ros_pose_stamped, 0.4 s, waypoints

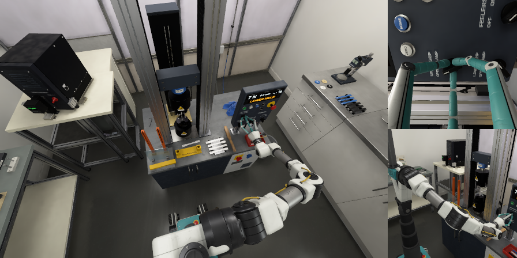R 648 -592 280, 100 -2 0, 1 49 -87, 13, tips 0 -12 199, 10 0 198, -12 10 199. Base. Head -15 57. Camera 47 -31 1245, 53 -14 -84, -26 -97 -1
pose: {position: {x: 0.6477, y: -0.5918, z: 0.2797}, orientation: {x: -0.353, y: 0.614, z: -0.362, w: 0.606}}
gripper: {position: 0.0127}
thumb: {thumb_x: 0.0000, thumb_y: -0.0122, thumb_z: 0.1989}
index: {index_x: 0.0104, index_y: 0.0001, index_z: 0.1980}
middle: {middle_x: -0.0123, middle_y: 0.0099, middle_z: 0.1994}
base: {forward: 0.0000, left: 0.0000, turn_left: 0.000}
head: {pan: -0.262, tilt: 0.994}

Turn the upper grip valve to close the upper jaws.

pose: {position: {x: 0.6483, y: -0.5898, z: 0.2760}, orientation: {x: -0.084, y: 0.703, z: -0.097, w: 0.699}}
gripper: {position: 0.0184}
thumb: {thumb_x: 0.0000, thumb_y: -0.0143, thumb_z: 0.1996}
index: {index_x: 0.0142, index_y: 0.0124, index_z: 0.2008}
middle: {middle_x: -0.0125, middle_y: 0.0058, middle_z: 0.1997}
base: {forward: 0.0000, left: 0.0001, turn_left: 0.000}
head: {pan: -0.264, tilt: 0.991}
